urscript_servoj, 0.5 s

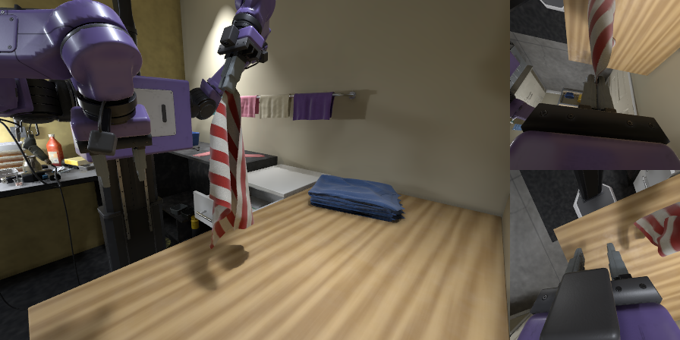R joints 104 45 81 92 -9 -127 -73, 460 -174 1116, -45 16 -88, 24 97 5, 44. L joints 147 33 55 96 -3 -84 -21, 473 58 1278, 0 -43 -90, 100 0 0, 5. Torso joints 830. Base. Camera 900 -298 1230, -67 70 -26, 72 69 1
servoj([1.8152, 0.7788, 1.4074, 1.6006, -0.1602, -2.2107, -1.2724]) # right
rq_move(135) # right
servoj([2.5689, 0.5721, 0.9651, 1.6787, -0.0563, -1.4610, -0.3658]) # left
rq_move(240) # left
set_torso([0.830])
set_base([0.000, 0.000, 0.0000])

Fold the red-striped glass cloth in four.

servoj([1.7586, 0.8742, 1.3786, 1.5837, -0.1266, -2.0524, -1.1418]) # right
servoj([2.5719, 0.5572, 0.9661, 1.6670, -0.0479, -1.4743, -0.3571]) # left
rq_move(255) # left
set_base([0.000, 0.000, -0.0002])
